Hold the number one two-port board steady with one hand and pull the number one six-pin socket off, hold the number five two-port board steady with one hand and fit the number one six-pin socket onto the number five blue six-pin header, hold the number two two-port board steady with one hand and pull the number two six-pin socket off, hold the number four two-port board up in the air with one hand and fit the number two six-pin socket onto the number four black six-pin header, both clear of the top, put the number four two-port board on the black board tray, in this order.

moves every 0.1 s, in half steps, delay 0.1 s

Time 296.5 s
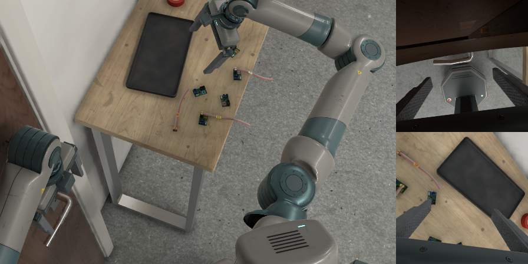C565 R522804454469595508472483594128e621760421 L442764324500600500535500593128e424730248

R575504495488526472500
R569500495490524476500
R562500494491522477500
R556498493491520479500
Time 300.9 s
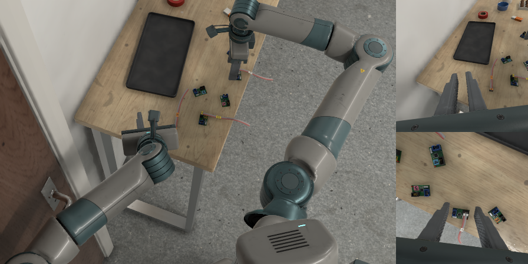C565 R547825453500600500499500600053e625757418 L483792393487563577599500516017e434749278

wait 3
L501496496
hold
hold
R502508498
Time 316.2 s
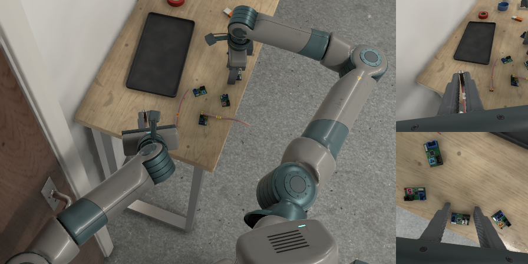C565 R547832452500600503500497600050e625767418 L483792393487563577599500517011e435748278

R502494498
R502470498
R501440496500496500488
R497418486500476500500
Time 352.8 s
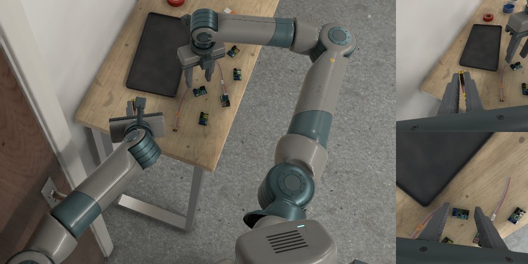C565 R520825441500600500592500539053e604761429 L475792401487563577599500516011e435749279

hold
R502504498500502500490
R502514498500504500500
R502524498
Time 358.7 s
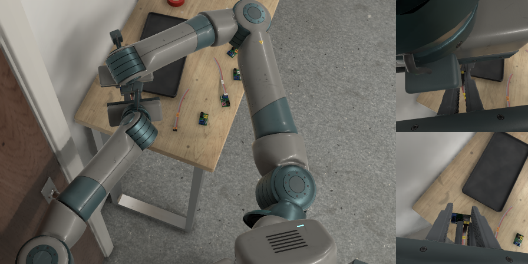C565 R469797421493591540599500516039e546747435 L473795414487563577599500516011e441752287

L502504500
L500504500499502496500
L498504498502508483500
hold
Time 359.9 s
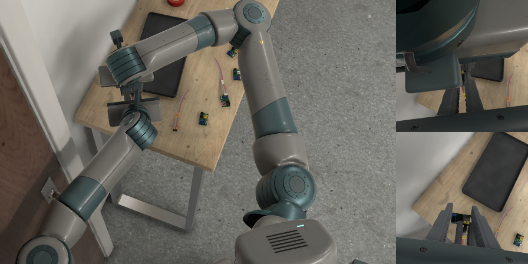C565 R469797421493591540599500516039e547747435 L473795414488563577599500516011e441752287

L500504502497494515500
L500506502
L500506502499502494500
L498508500502508481500
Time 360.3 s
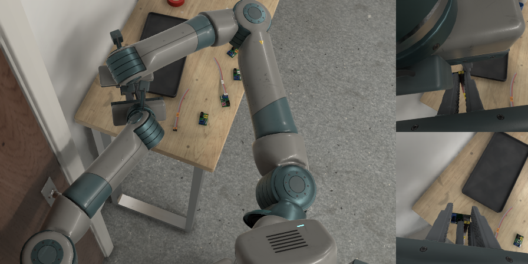C565 R469797421493591540599500516039e547747435 L473796414482562576598506519011e443750289

L498508500501508479500
L498508500501506485500
L500506502498498502500
L501508504497492515500
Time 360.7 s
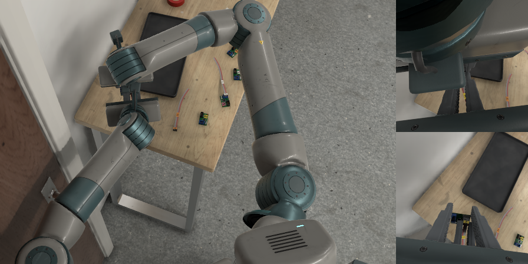C565 R469797421493591540599500516039e547748435 L472796414490563577599497515011e440753286

L503508503496490519500
L500508502496492517500
hold
hold
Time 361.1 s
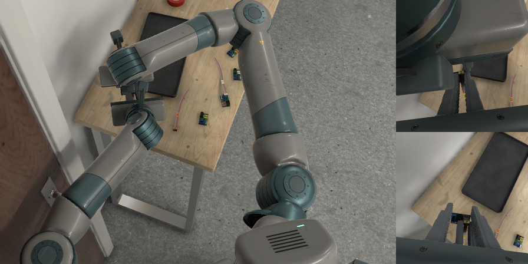C565 R469797421493591541599500516039e547748435 L473796415483562576598504518011e443751289

L498506500500504490500
L498506500501510479500
L498506500503510477500
hold
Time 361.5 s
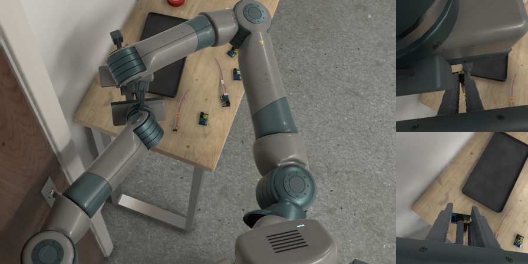C565 R469797421493591540599500516039e547748435 L473797415484563576598503517011e442751288

L500504500498498500500
L502504500497492515500e519496522
L502504502496490519500
L500504500496492517500
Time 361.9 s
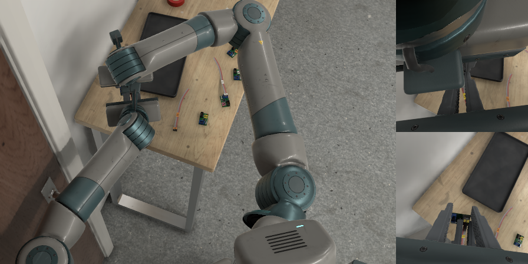C565 R469797421493591540599500516039e547747435 L473797415488563577599499516011e441752287

L500504500
L498504498498500502500
L500504500501504494500
L500504500501506487500
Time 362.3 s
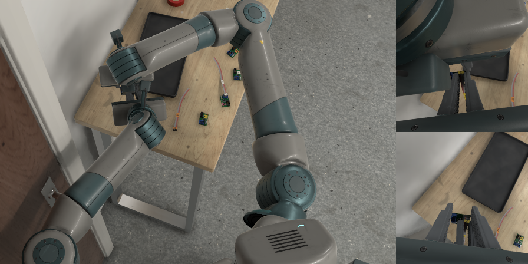C565 R469797421493591540599501516039e547747435 L473797415481562576598507519011e443751290

hold
L500504500500502492500
hold
hold
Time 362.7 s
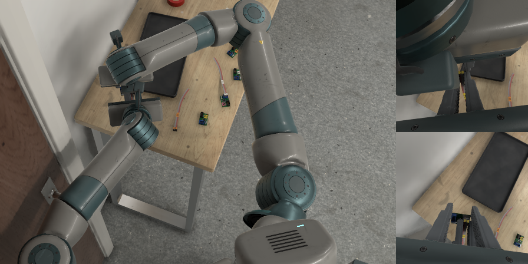C565 R469797421493591540599500516039e547747435 L473797415487563577599501516011e441753288

hold
L500502498
L499498496
L501496496
L501494494
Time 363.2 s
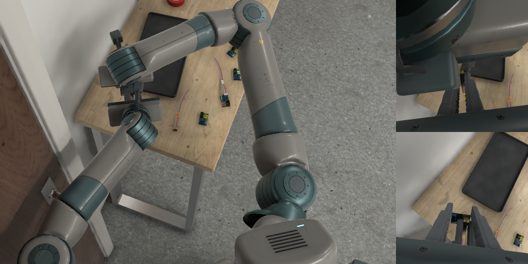C565 R469797421493591540599500516039e546747435 L473797415487563577599500516011e441753288

L501494496
L501494496
hold
L501496496
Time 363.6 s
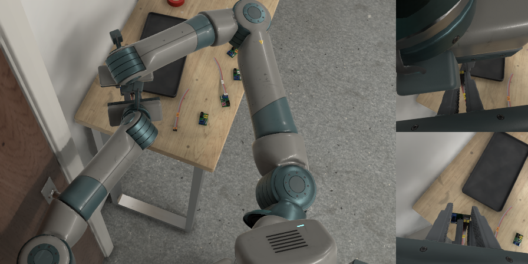C565 R469797421493591540599500516039e546747435 L473796414487563577599500516011e441752287

L501496496
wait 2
L500500498507500503500
L500502498513502503500
L500506500515504501500
L500506500510504498500
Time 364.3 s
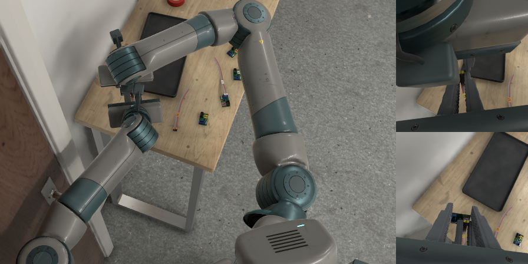C565 R469797421493591540599500516039e546747435 L473796414487560579599501516011e441753287

L500506502505500503500
L500508502500494510500
L502508502499492513500
L502506502498496509500
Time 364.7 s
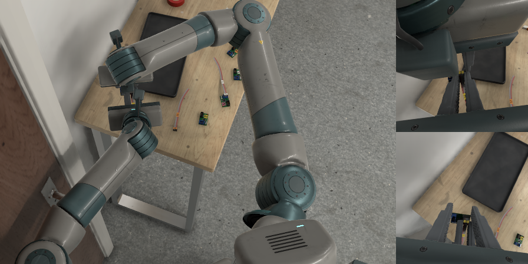C565 R469797421493591540599500516039e546747435 L473797415485556581599502516011e439756286

L500504500498500498500
L498504498499504494500
L498504498500504492500
hold
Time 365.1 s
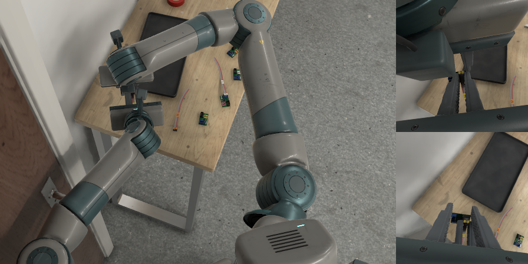C565 R469797421493591540599500516039e547747435 L473797415485557581599503516011e440756287

hold
hold
L500500498494500499500
L501496496489500498500
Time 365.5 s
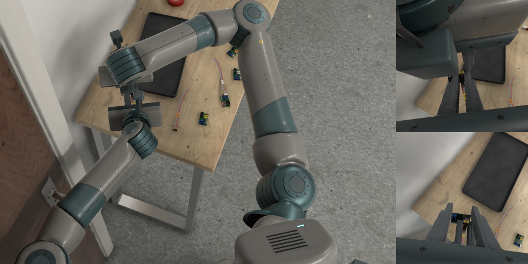C565 R469797421493591540599500516039e546747435 L473797415487556582599501515011e439757286

L501494496487500499500
hold
L500498498502498502500
L500500498513500503500
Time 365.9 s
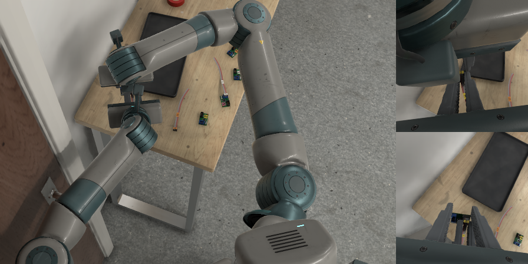C565 R469797421493591540599500516039e546747435 L473797414487561578599501515011e440753287

L500500498515500503500
hold
L502498498
L502496498
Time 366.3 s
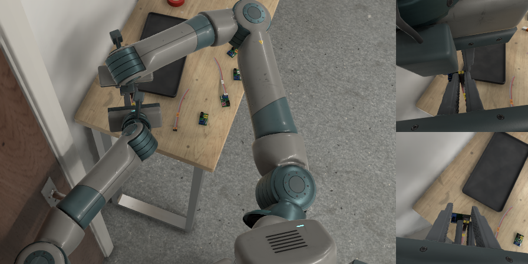C565 R469797421493591540599500516039e546747435 L472797414487555582599501515011e439757285

L501494496
L501494496
hold
hold
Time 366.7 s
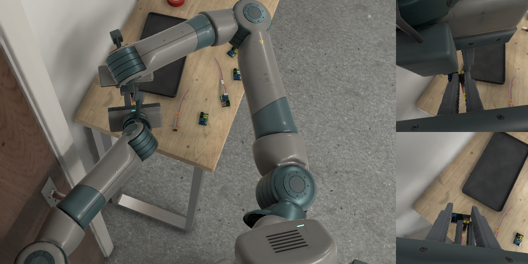C565 R469796420493591540599500516039e546747435 L473796414487555582599501515011e439757285

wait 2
L502498498502500500510
L500500498502500500507
hold
L502500498500500500500
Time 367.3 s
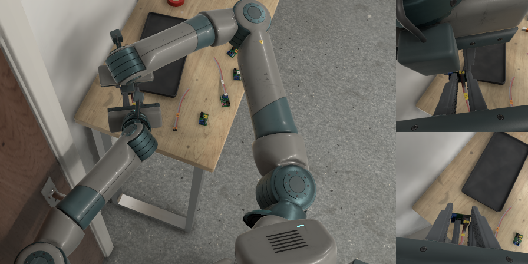C565 R469797421493591540599500516039e546747435 L472796414487555583599501515018e439757285

L503498495
L504494489
L506490480
L506484472
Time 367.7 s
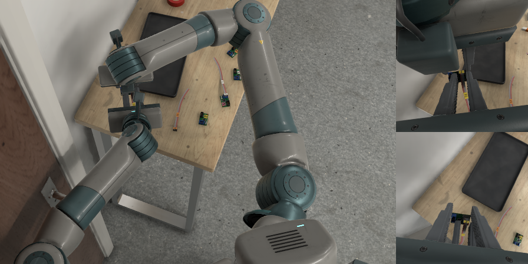C565 R469797421493591540599500516039e546747435 L473796414487555582599501515018e439757285

L505482468
L505482468
L506484472
hold
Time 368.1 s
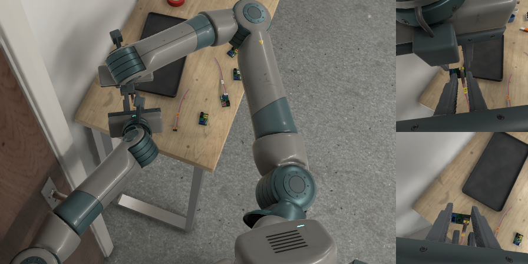C565 R469796420493591540599500516039e546747435 L473794409487555583599501515018e437755282

hold
hold
hold
R510492524496500499500 L505484476500500500540
R518490553491500498500 L508470453500500500540
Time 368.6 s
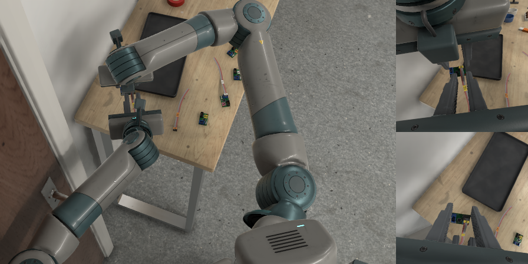C565 R469797421493591540599500516039e546747435 L474793408487555583599501515018e436754281

R541498583481500498500 L512454434500500500527
R561512599474500496500 L515450429
R580526607468500495500 L510456436
R586532610466500495500 L509466451
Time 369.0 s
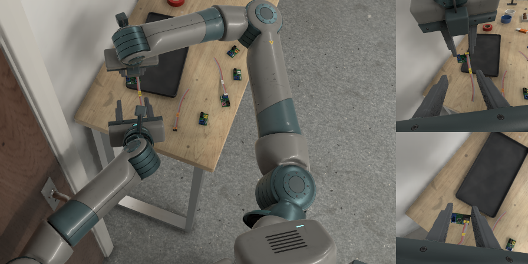C565 R472796429495594534599500516039e556749436 L475789401487555583599501515060e433750276

R586532610466500495500 L505480468
R584534610466500495500
R574546610470500494500
R561562607474500496500e524510497
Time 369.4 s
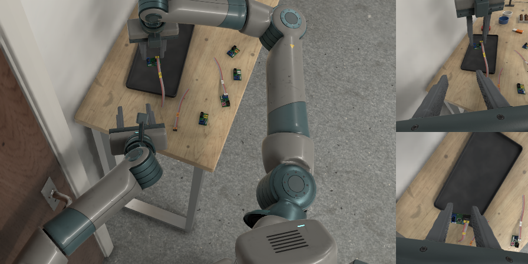C565 R487802450498599512599500516039e572754437 L476784393487555582599501515060e431747272

R538580596485500497500
R517588582
R500580564500500500500
R494566546
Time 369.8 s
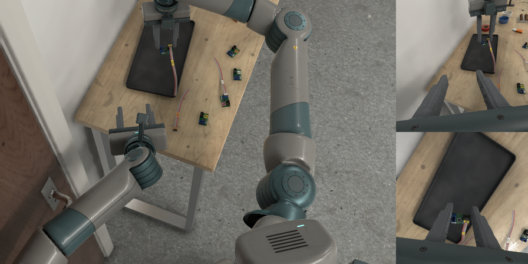C565 R495814466500600499599500516039e574756436 L476784393487555582599501515060e431747272

R496540528
hold
hold
hold
